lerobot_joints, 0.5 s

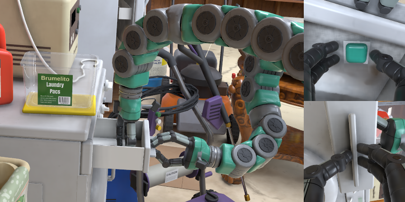R joints 5 27 29 36 -83 -33 -51, 641 -124 803, 96 25 14, -14 -3 99, 3, tips 0 -10 145, 12 10 146, -12 10 147. L joints -7 23 -13 8 10 26 -37, 717 -108 798, 0 0 -100, -40 92 0, 46, tips 0 33 145, 12 -31 147, -12 -31 147. Camera 497 1088 1379, 13 -93 -34, -98 -17 9
{"right_j1.pos": 5.1, "right_j2.pos": 26.8, "right_j3.pos": 29.4, "right_j4.pos": 36.2, "right_j5.pos": -82.5, "right_j6.pos": -33.0, "right_j7.pos": -51.3, "right_grip.pos": 3, "right_thumb_x.pos": 0.0, "right_thumb_y.pos": -10.3, "right_thumb_z.pos": 145.1, "right_index_x.pos": 11.5, "right_index_y.pos": 10.2, "right_index_z.pos": 146.5, "right_middle_x.pos": -11.5, "right_middle_y.pos": 9.9, "right_middle_z.pos": 147.0, "left_j1.pos": -6.9, "left_j2.pos": 22.5, "left_j3.pos": -13.3, "left_j4.pos": 7.8, "left_j5.pos": 9.9, "left_j6.pos": 26.4, "left_j7.pos": -36.6, "left_grip.pos": 37, "left_thumb_x.pos": 0.0, "left_thumb_y.pos": 32.6, "left_thumb_z.pos": 145.4, "left_index_x.pos": 11.5, "left_index_y.pos": -31.2, "left_index_z.pos": 147.0, "left_middle_x.pos": -11.5, "left_middle_y.pos": -30.7, "left_middle_z.pos": 146.9}

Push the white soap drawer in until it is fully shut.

{"right_j1.pos": 5.0, "right_j2.pos": 26.8, "right_j3.pos": 29.5, "right_j4.pos": 36.2, "right_j5.pos": -82.5, "right_j6.pos": -32.9, "right_j7.pos": -51.0, "right_grip.pos": 0, "right_thumb_x.pos": 0.0, "right_thumb_y.pos": -1.0, "right_thumb_z.pos": 140.9, "right_index_x.pos": 11.5, "right_index_y.pos": 2.8, "right_index_z.pos": 143.5, "right_middle_x.pos": -11.5, "right_middle_y.pos": 0.4, "right_middle_z.pos": 143.1, "left_j1.pos": -7.2, "left_j2.pos": 21.0, "left_j3.pos": -12.4, "left_j4.pos": 6.3, "left_j5.pos": 10.9, "left_j6.pos": 29.8, "left_j7.pos": -37.0, "left_grip.pos": 41, "left_thumb_x.pos": 0.0, "left_thumb_y.pos": 34.6, "left_thumb_z.pos": 145.4, "left_index_x.pos": 11.5, "left_index_y.pos": -34.2, "left_index_z.pos": 147.0, "left_middle_x.pos": -11.5, "left_middle_y.pos": -33.7, "left_middle_z.pos": 146.9}
